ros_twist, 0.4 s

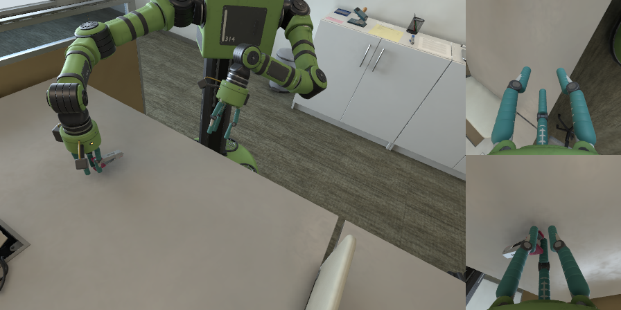R 497 -498 40, -1 2 -100, 62 -78 -3, 21. L 462 -142 121, 35 -36 -87, -93 -2 -37, 50. Camera 1090 -323 647, -68 26 -69, 24 96 13

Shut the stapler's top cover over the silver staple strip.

right_twist: {linear: {x: -0.024, y: -0.123, z: -0.037}, angular: {x: 0.00, y: -0.01, z: 0.24}}
right_gripper: {position: 0.014}
left_twist: {linear: {x: 0.000, y: 0.001, z: 0.000}, angular: {x: 0.00, y: 0.00, z: 0.00}}
left_gripper: {position: 0.050}
